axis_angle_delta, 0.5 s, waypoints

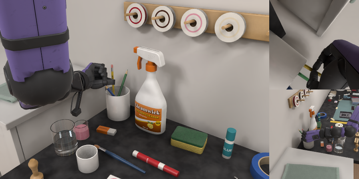R 422 258 125, 83 -54 -15, 52 84 -14, 0, tips 17 39 104, 20 54 103, 7 32 73, -8 29 66, -17 31 59. Camera -167 -256 491, 72 52 -46, 58 -81 -1

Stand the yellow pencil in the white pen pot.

position: 0.2 0.4 1.3; gripper: 0.1; thumb: 0.0 -0.9 0.1; index: -0.2 1.0 0.2; middle: 0.0 0.1 0.3; ring: 0.0 0.0 0.2; little: 0.0 0.0 0.2
